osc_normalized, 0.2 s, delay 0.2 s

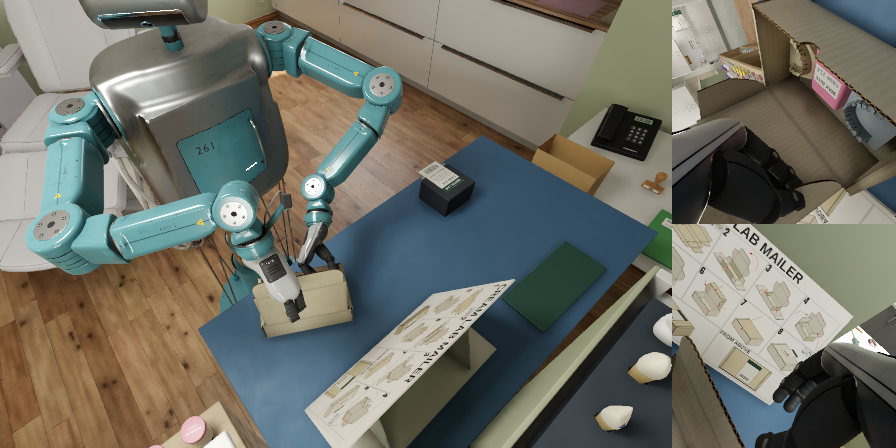R 546 -102 249, -16 2 -99, 98 -11 -16, 34, tips 15 22 125, 21 71 126, 4 71 126. L 516 21 128, 90 3 -43, 4 99 16, 0, tips 17 -39 124, 22 -52 126, 5 -50 125. Base. Camera 902 -220 898, -52 36 -77, 62 78 -6

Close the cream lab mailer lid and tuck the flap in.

[-0.147, 0.009, -0.012, -0.007, -0.007, 0.003, 0.28, 0.000, 0.000, 0.000, 0.000, 0.000, 0.000, 0.000, 0.000, 0.000, 0.000, 0.000, 0.000, 0.000, 0.000, 0.000, 1.00, 0.000, 0.000, 0.000, 0.000, 0.000, 0.000, 0.000, 0.000, 0.000, 0.000, 0.000, 0.000]
